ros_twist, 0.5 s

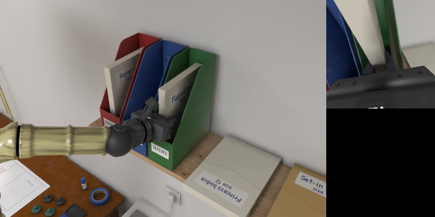R 567 -209 1670, 96 0 -27, 0 -100 0, 23. Camera 12 -607 2195, 64 49 -59, 60 -80 -1

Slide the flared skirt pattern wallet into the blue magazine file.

twist: {linear: {x: 0.000, y: 0.001, z: 0.036}, angular: {x: 0.00, y: 0.00, z: 0.00}}
gripper: {position: 0.000}
